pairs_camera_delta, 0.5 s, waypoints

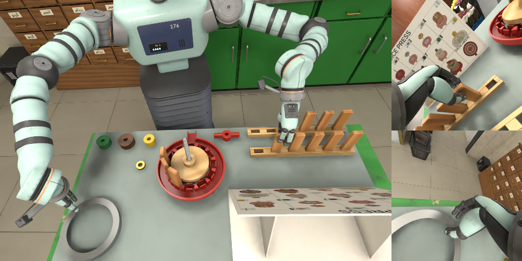R -355 215 660, 28 72 63, -64 -35 69, 31, tips 13 17 105, 20 61 105, 6 61 105. L 256 18 679, 8 60 80, 2 -80 60, 11, tips 12 -27 104, 20 -50 105, 5 -51 105. Base. Camera 686, -8 -59 -80

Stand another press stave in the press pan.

R: position x=+0 y=+0 z=+0 rotation rx=+0.0 ry=+0.1 rz=+0.0 grip=-1 thumb thumb_x=+0 thumb_y=+0 thumb_z=+0 index index_x=+0 index_y=+0 index_z=+0 middle middle_x=+0 middle_y=+0 middle_z=+0 | L: position x=-2 y=-8 z=-11 rotation rx=+0.0 ry=+0.1 rz=+0.2 grip=-11 thumb thumb_x=+1 thumb_y=-7 thumb_z=-2 index index_x=-1 index_y=+4 index_z=-1 middle middle_x=+0 middle_y=+3 middle_z=-1 | base forward=+0 left=+0 turn_left=+0.0
